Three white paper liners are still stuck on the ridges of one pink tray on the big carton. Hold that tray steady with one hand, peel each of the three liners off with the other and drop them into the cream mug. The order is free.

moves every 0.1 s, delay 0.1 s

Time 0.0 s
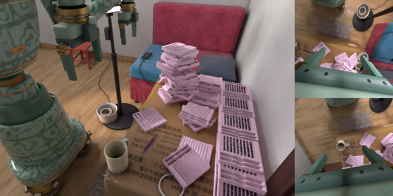C538 R459561364500600500534500594110e403509319 L480574465500600501533499594110e420548436

hold
L499499501
L498500505503501500500
R499499501 L497500513508503501500
L495500522513504502500
L493498530518506503500e496507506
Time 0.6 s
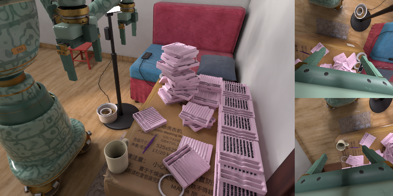C538 R459561364499600500534500594110e403509319 L479574467499600506535495594110e419549437

L492494537523508504500
L492489542527510505500e493512511
L493483546532511506500e490515515
L497474547536513506500e488517517
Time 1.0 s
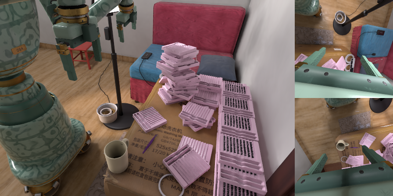C538 R459560364499600500534500594110e403509319 L477571482497593538546468583110e417553441

L501464544540516506500e485518519
L505455537544518506500e483519521
L511447526546520507500e480519524
L517443511548522507500e479518526
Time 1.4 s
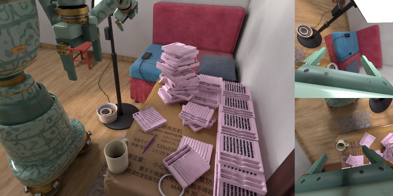C538 R459560364499600500534500594110e403509319 L477557500505557582565435541110e412560449

L522442493549525507500e477517527
L526447473549527507500e475517528
L528455453548529508500e475515530
L527469436547531509500e474512531
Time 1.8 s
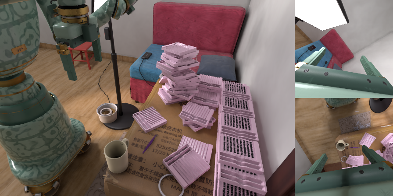C538 R459560364499600500534500594110e403509319 L486533498535493593572439468110e403567459

L522484423545533509500e474510531
L516501414543534510500e474508531
L507518409541534511500e476506531
L497534408538533511500e477504531
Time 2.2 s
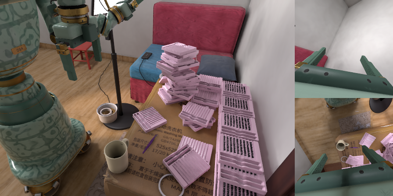C538 R459560364499600500534500594110e403509319 L495526466574451547548488413110e393572471

L485547411535533512500e479502529
L475555417533532513500e480500528
L466560427530531513500e481498526
L459562438526528512500e483497524
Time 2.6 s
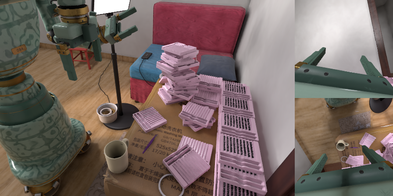C538 R459560364499600500534500594110e403509319 L489544429589457482502541409110e384573483

L455560450523525511500e486497521
L455555460520523510500e488497519
L458548470517520509500
L463540479514516508500
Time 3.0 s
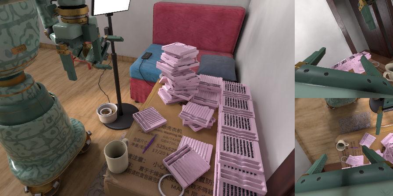C538 R459560364499600500534500594110e403509319 L468572405577488437460568438110e376571493

L471530486510512506500
L480519491506508504500
L490509496503504502500
hold
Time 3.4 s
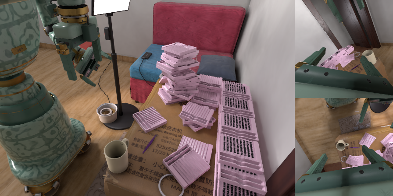C538 R459560364499600500534500594110e403509319 L458583400567501426448571453110e375571495

hold
hold
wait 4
R500501500 L499500501
R500505500e502500498 L499504501e498504499
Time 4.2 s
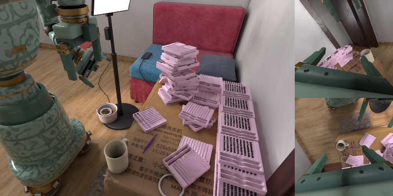C538 R459560364499600500534500594110e403509319 L457584400566503425447571455110e375571496

R500511500e503503496 L499511500501500500500e499510499
R500517499e505508494 L500517500e500516500
R500520500e506513494 L501520500e502519501
R500524500500500501500e506516494 L500525500e506520503
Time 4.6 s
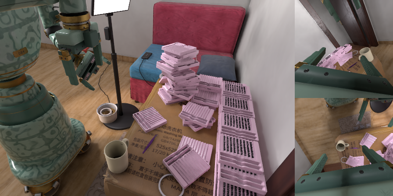C538 R459565364499600500533500594110e404511317 L457588400566503425447572455110e375574496

R500527500e506518495 L500527500e509519505
R500523500e506517494 L500523500500500501500e505519503
R499521500e506517493 L499521500e503519502
R499519500e506517493 L499520500e501519501
